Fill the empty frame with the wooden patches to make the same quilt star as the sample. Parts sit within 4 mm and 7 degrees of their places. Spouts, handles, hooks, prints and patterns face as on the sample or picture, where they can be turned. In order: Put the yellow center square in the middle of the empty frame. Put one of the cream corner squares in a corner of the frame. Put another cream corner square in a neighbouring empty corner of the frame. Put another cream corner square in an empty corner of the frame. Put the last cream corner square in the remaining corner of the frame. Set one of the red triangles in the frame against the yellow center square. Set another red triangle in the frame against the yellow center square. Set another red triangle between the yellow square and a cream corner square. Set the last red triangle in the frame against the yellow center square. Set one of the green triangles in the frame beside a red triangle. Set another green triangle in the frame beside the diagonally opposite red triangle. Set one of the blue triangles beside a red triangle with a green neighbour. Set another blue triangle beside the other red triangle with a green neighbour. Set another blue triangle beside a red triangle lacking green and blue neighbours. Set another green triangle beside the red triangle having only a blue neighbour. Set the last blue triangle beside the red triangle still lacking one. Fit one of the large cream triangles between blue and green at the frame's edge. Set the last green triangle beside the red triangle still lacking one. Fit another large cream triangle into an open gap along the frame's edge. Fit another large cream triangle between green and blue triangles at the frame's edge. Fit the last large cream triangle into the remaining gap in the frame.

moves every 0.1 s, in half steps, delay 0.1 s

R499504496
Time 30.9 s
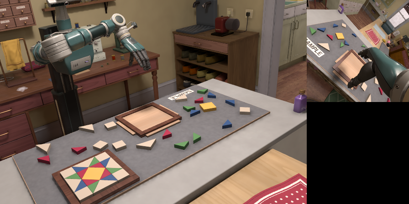C525 R471606582500600499576499435096t515488623i521606624m504606625r487607622l472604602e393569534

R501502496 B503502503
B509506510
B518512521
B528519533
R508506497 B537525543
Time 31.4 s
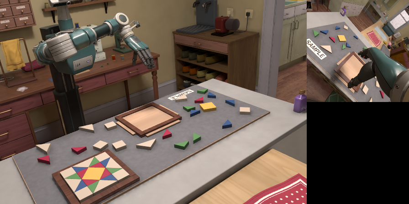C525 R478605585501600499579499438096t515488623i521606624m504606625r487607622l472604602e400569534

B543529549
B548532554
B549537559
B550539562
B550538561
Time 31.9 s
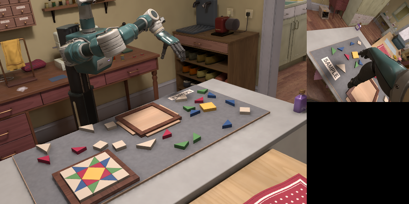C525 R517606606501600500589499454096t515488623i521606624m504606625r487607622l472604602e448567544

B549535558
B545532553
B539528547
B532522538
B524516528
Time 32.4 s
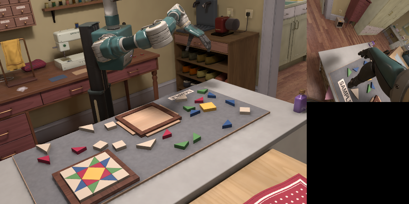C525 R550606636500600500596499472096t515488623i521606624m504606625r487607622l472604602e496567562

B515510517
B505504507
hold
hold
hold
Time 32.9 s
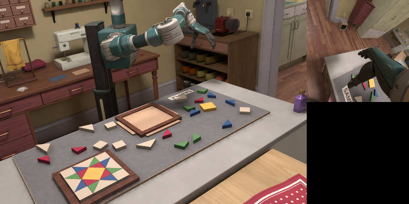C525 R556606643501600500597499476096t515488623i521606624m504606625r487607622l472604602e509567569

hold
hold
hold
hold
hold
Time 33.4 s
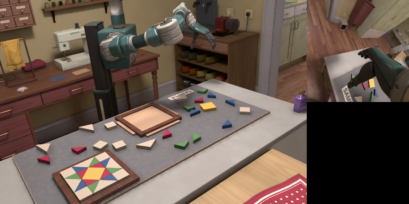C525 R556606643501600500597499476096t515488623i521606624m504606625r487607622l472604602e509568569

hold
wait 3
Re502498498
R498502504
Re502492498
Re502490496
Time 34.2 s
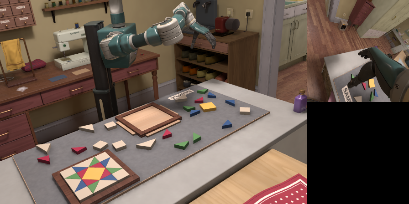C525 R556606643501600500597499476096t515488623i521606624m504606625r487607622l472604602e509567569

Re502486496
Re502486496
Re502486496
Re502484496
Re502484496
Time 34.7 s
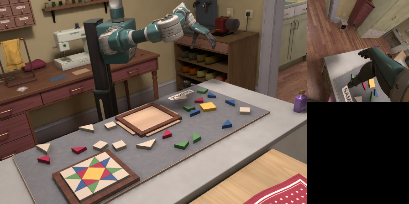C525 R556606643501600500597499476096t515488623i521606624m504606625r487607622l472604602e510563569

Re502484496
Re504484499
Re504482499
Re502478496
Re502480498
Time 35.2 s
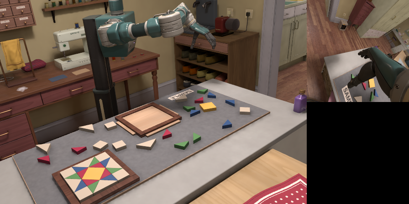C525 R556606643501600500597499476096t515488623i521606624m504606625r487607622l472604602e510558568

Re502484498
Re502484498
Re502482498
Re502480498
Re502480500
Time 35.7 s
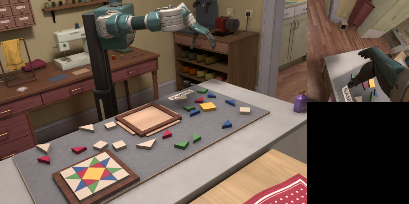C525 R556607643501600500597499476096t515488623i521606624m504606625r487607622l472604602e511553568

Re502482500
Re502482500
R498498502e502478500
Re502480502
Re502486502
